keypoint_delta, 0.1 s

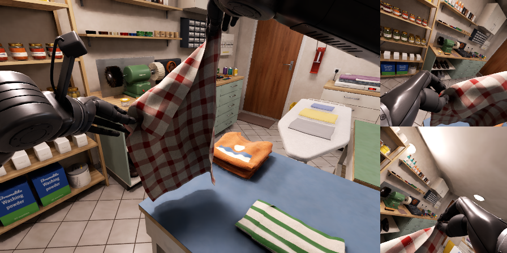R 50 -28 462, -3 62 79, -1 -79 62, 0, tips 16 38 125, 22 51 126, 3 49 126, -13 47 122, -28 49 109. L -134 174 387, 65 53 54, 65 0 -76, 0, tips 16 -43 122, 21 -58 125, 4 -58 124, -12 -54 122, -28 -56 110. Base. Head -20 20. Camera 1347, 2 43 90, 100 -4 0

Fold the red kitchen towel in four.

R500500501t501517494i498490496m501495498l500500500 L500500500t500495498i500505498m500501500r500500500 B500500500 E500501
